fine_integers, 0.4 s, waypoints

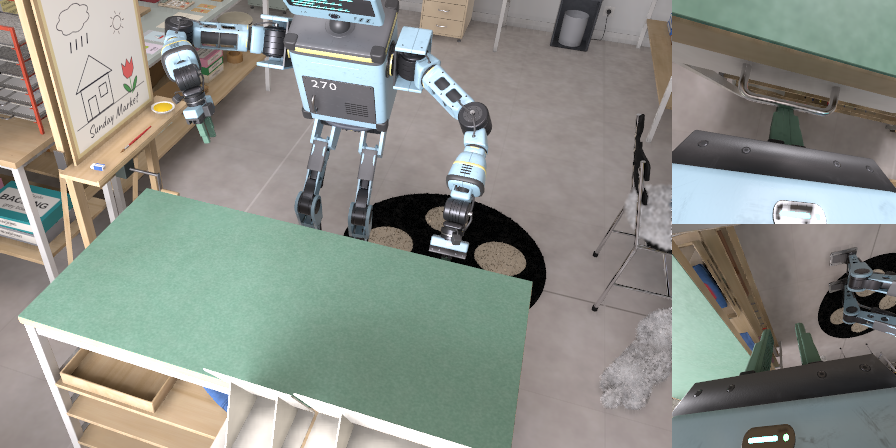R 480 -333 941, 1 27 -96, -100 3 0, 32. L 653 497 707, 53 -2 -85, -4 -100 0, 0. Base. Camera 2092 520 2019, -76 -19 -63, -27 96 4
48017,-33272,94141,-20477,21003,2801,3181,65336,49657,70699,30120,-546,8587,0,0,0,0

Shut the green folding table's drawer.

48075,-33312,94095,-20475,21004,2812,3181,65348,49640,70692,30115,-559,8617,17,32,1,-7
